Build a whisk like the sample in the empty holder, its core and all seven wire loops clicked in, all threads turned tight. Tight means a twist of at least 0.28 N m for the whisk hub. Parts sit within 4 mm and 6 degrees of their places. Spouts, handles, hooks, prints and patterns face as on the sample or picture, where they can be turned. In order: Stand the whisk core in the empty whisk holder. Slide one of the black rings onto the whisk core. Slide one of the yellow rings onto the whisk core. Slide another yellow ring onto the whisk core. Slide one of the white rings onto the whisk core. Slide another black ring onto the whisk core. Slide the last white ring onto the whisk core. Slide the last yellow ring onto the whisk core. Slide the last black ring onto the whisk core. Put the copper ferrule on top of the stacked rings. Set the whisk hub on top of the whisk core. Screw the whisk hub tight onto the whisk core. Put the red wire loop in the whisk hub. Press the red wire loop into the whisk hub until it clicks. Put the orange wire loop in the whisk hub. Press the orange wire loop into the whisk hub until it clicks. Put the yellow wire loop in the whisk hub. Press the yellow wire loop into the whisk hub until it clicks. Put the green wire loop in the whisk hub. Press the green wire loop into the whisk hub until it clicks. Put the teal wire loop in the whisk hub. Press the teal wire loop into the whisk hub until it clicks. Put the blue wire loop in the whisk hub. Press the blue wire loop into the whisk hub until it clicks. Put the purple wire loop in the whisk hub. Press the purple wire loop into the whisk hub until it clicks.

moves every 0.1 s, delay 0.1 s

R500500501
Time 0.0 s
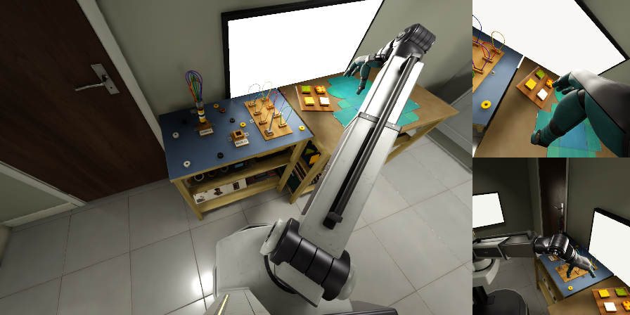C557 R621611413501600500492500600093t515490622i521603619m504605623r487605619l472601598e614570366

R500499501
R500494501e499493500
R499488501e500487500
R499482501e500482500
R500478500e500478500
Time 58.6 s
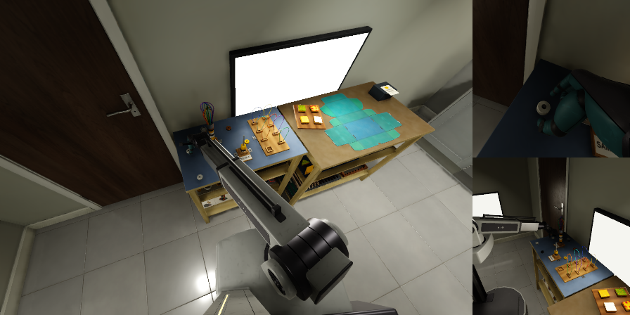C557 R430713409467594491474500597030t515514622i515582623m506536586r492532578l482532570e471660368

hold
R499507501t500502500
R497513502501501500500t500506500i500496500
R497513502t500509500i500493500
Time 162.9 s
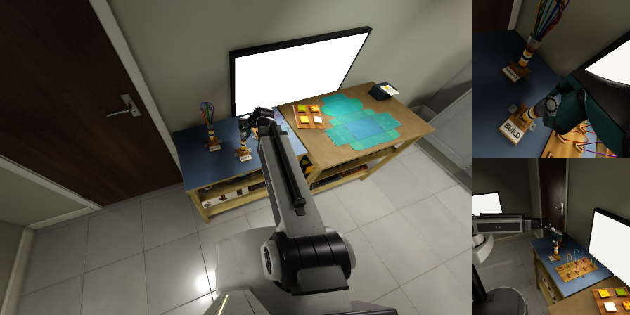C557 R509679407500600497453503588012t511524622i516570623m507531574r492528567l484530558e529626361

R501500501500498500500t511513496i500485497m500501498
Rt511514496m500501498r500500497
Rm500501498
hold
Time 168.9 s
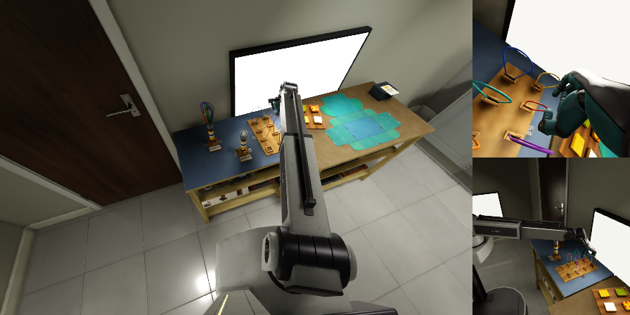C557 R557689458510599488480514597010t518527604i518568605m506537586r491531578l482532570e559634413

R500512499t500503500i501495499
R500510500t500502500i501495499
R501506500t500502500i501495499
R500503501t500502500i500495499
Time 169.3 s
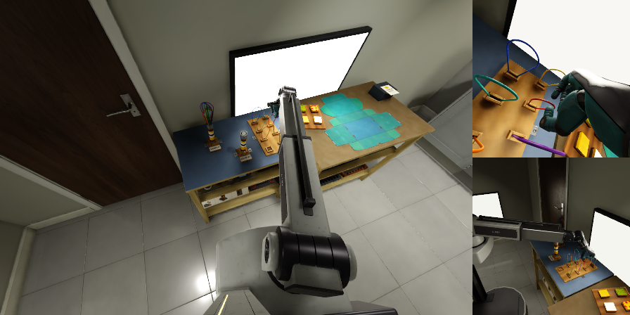C557 R557693457510599488480514597003t518531604i519562604m506537586r491531578l482532570e559638413

R500501502t500503500i500495499
R499500503t500504500i501496499
Rt500504500i501496499
R500500501t500504500i501496499
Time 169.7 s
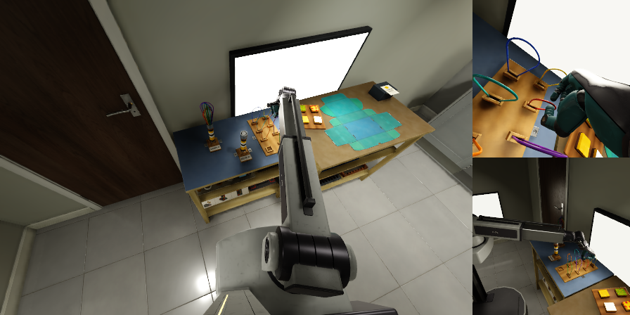C557 R557694458510599488480514597000t518535604i519556603m506537586r491531578l482532570e559638413

Rt500504500
Rt500504500
Rt500499499
Rt500500498i500498498m500499498r500499497l501500498
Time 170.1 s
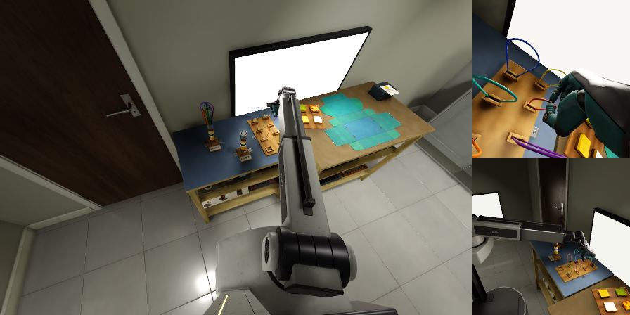C557 R557694458510599488480514597000t517539605i520554603m506537587r491531578l482532570e559638413

Rm501498496r500499496l501500497
Rt500502499i500498499m501498496r500499496l501500497
Rm500498496r500499496l501500497
hold
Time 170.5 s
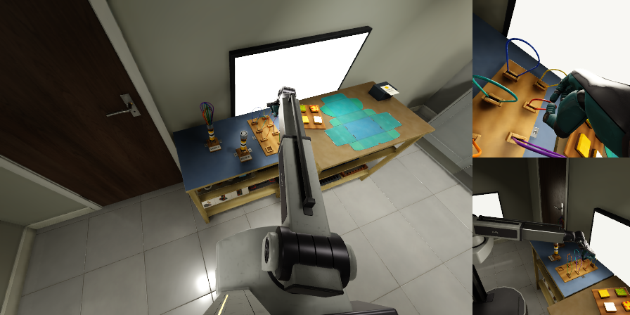C557 R557694458510599488480514597000t517538604i520553602m507534582r492530574l482531566e559638413

Rt500500499i500500499m500500501r500500501l500500501
Rt500499500m500501502
Rt500498500i500501500m500501502
hold
Rt500498500i500502500
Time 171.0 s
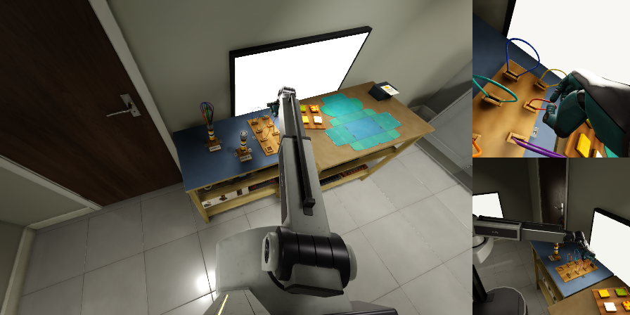C557 R557694458510599488480514597000t517537604i520554602m507535583r492530575l482531567e559638413

Rt500497500i499503501
Rt500498500i499505502m500501502r500501501l500500502
Rt500500501r500501502l500501502
Rt500502500m500501502l500501502
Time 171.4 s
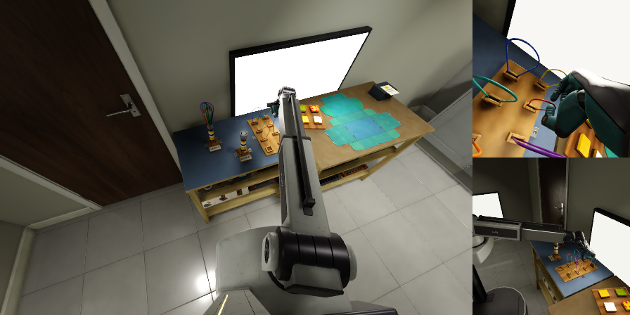C557 R557694458510599488480514597000t517534604i519558603m507536585r492531576l482532568e559638413

R500501501m500500502l500501502
Rt500501500r500500501
Ri500501500m500500501
hold
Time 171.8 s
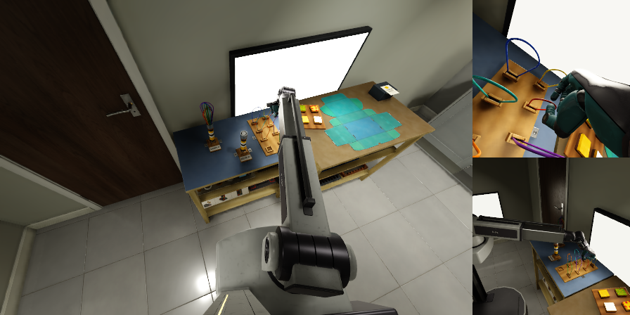C557 R557694458510599488480514597000t517536604i519559604m507536587r492531578l481532570e559638414

hold
Rt500504500i500497500
R501500500t500505500i500496500
Ri500496499
Ri501495499
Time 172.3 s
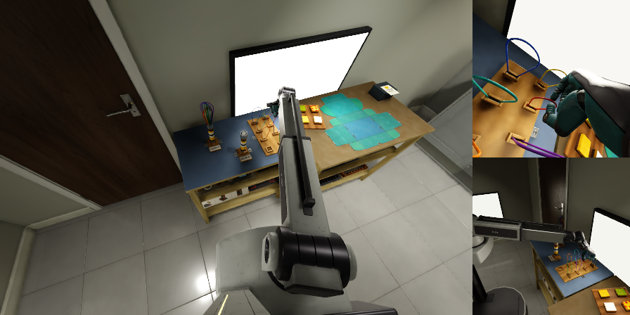C557 R557694458510599488480514597000t517540604i519557604m507536587r492531578l481532570e559638413

R500500500t500498499i500499499
Rt501499498i501498499m500499497r500499497l501500498
Ri500499499m500498496r500499496l501499497
Rt500503499i500498499m500498496r500499496l501499496
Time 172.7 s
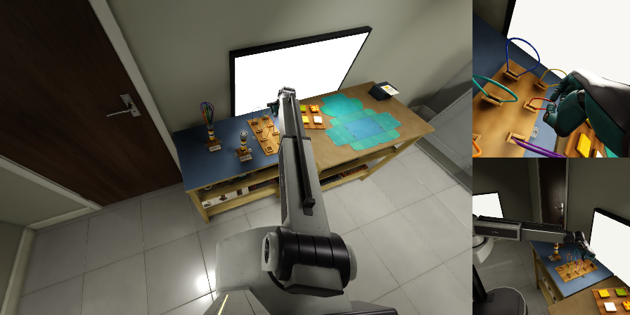C557 R557694458510599488480514597000t518538603i520555603m507535584r492530576l482532568e559638413

Rm500499496r500499496l501499497
Rr500499496l501500497
Rm500499497
Rm500499497r500500497
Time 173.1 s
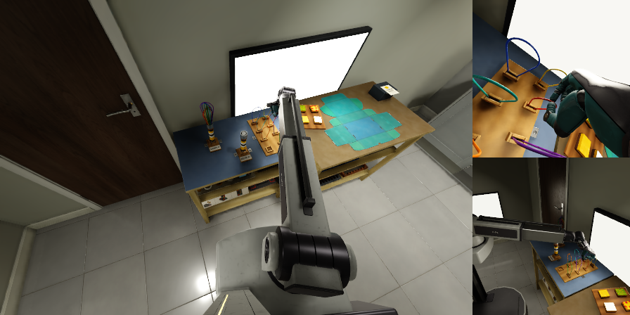C557 R557694458510599488480514597000t517540604i519555603m507534580r492529572l483531564e559638413

R500499500t501502499
R500493501m500500499
R500487501
R501483501
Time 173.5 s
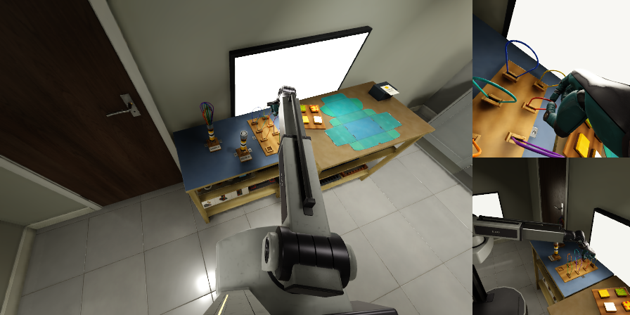C557 R557691458510599488480514597000t518540604i519555603m507533579r492530571l482531563e559636413

R501480501
R501472500
R500463499501500500500
R499454498502501499500
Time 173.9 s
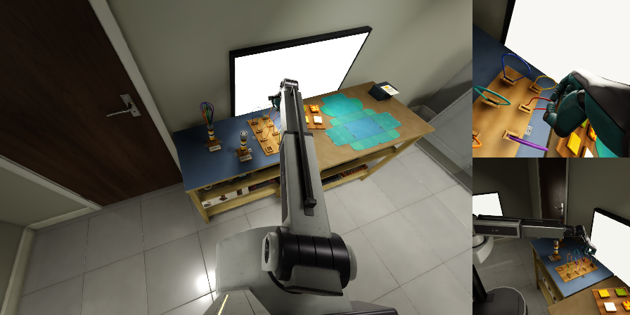C557 R557679458510599489480513597000t518540604i519555603m507533579r492530571l482531563e559625413

R498448495502502498500
R494446489502501498500
R488449483502501499500
R480458475
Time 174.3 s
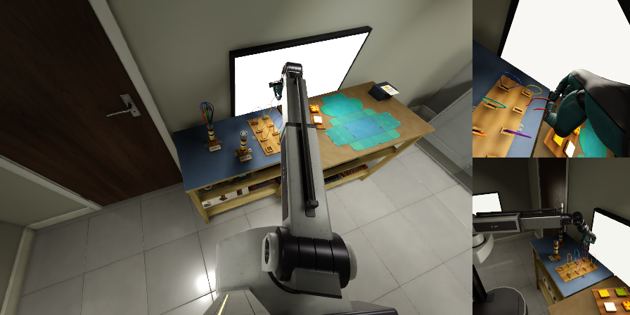C557 R554656453512599492483510598000t518540604i519555603m507533579r492530571l482531563e554606406

R473468467500500500500
R467480462500499500500
R465490460499498500500
R463497459498498501500
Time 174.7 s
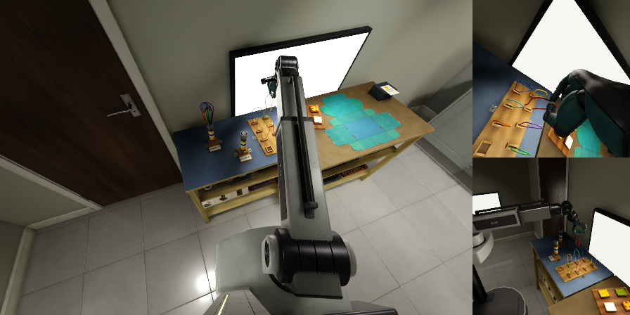C557 R540646437513599493482509598000t518540604i519555603m507533579r492530571l482531563e543598390

R462501459497498502500
R462503460497497502500
R462505461497497501500
R462505463497497501500
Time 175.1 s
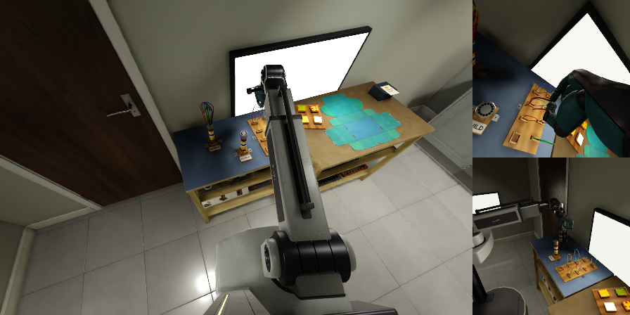C557 R521647417511599490478512597000t518540604i519555603m507533579r492530571l482531563e530598374

R465505467497497502500
R474506476
R483507485499498501500
R492505494
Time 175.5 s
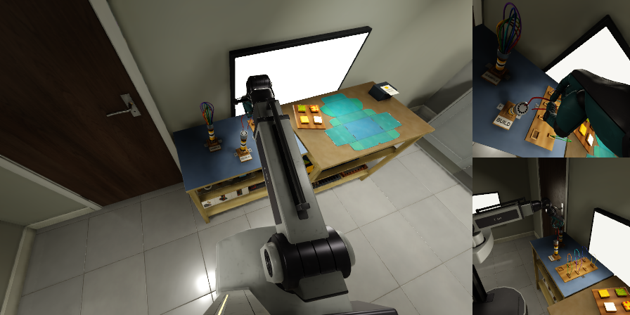C557 R511649407511599489474513596000t518540604i519555603m507533579r492530571l482531563e522600364

R498503499
hold
R501500501
hold
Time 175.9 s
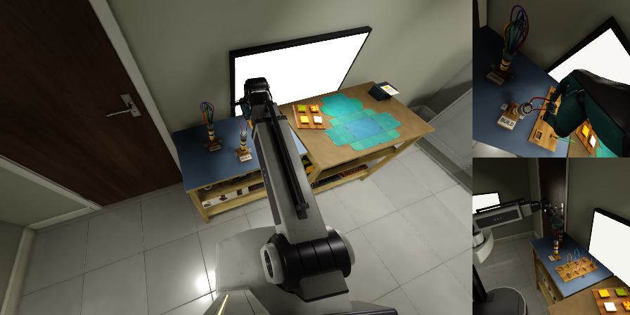C557 R510650407510599489474514596000t518540604i519555603m507533579r492530571l482531563e521601364

hold
hold
R502500501
hold
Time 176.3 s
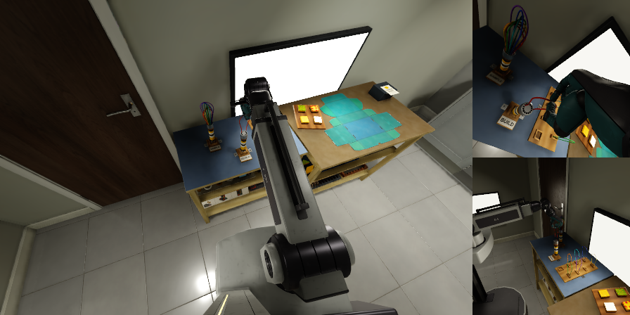C557 R511650407510599489474514596000t518540604i519555603m507533579r492530571l482531563e521601364

hold
hold
R501501501499500501500
R501502501498499502500
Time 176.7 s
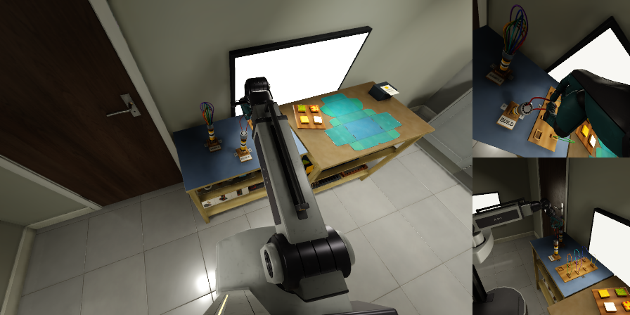C557 R511650407510599488474514596000t518540604i519555603m507533579r492530571l482531563e522601364

R501503500498498502500
R501504500
R501505501
R501504501
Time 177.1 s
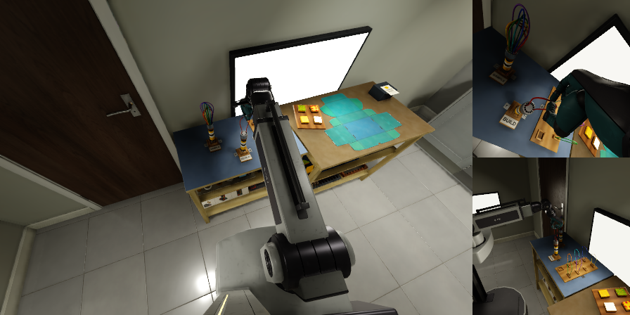C557 R511652407508599487472515595000t518540604i519555603m507533579r492530571l482531563e523602365

R501503501
R501503501
R500503501500501500500
R500504500500503500500
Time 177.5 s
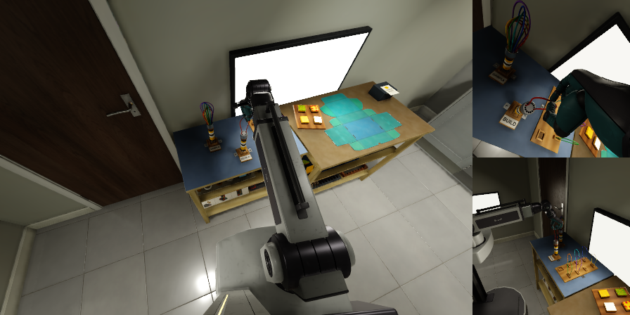C557 R511653407508599487473515595000t518540604i519555603m507533579r492530571l482531563e523603365

R501505500500503500500
R501505501500502500500
R501504501
hold
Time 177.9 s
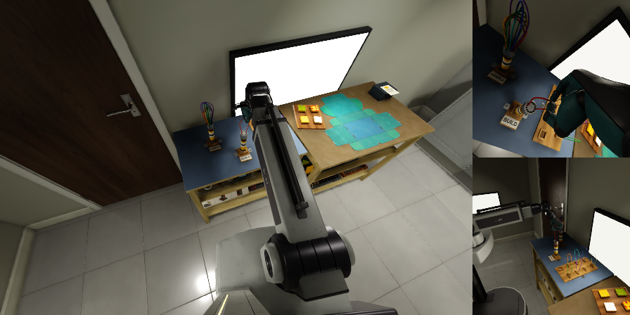C557 R511655407508599486476515596000t518540604i519555603m507533579r492530571l482531563e522605364

hold
R501500501t500502499
Rt500501500i500499500
Rt500499500i500501500r500500501
Rr500500501
